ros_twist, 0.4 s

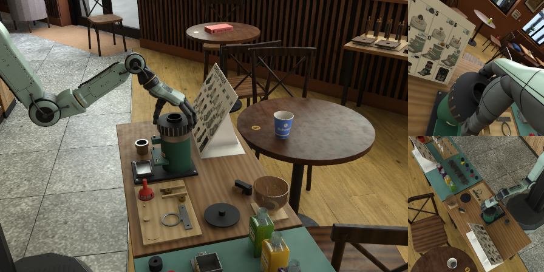R 662 4 1006, 0 1 -100, 92 -39 0, 115, tips 14 -14 146, 29 128 147, 6 128 149, -16 122 146. Base. Camera 446 -1311 1680, 21 85 -49, 97 -25 -1

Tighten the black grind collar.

twist: {linear: {x: 0.001, y: 0.002, z: 0.001}, angular: {x: -0.01, y: 0.01, z: -0.20}}
gripper: {position: 0.109}
thumb: {thumb_x: 0.014, thumb_y: 0.000, thumb_z: -0.001}
index: {index_x: 0.000, index_y: 0.000, index_z: 0.000}
middle: {middle_x: 0.000, middle_y: 0.000, middle_z: 0.000}
ring: {ring_x: 0.000, ring_y: 0.000, ring_z: 0.000}
cmd_vel: {linear: {x: 0.000, y: 0.000}, angular: {z: 0.000}}
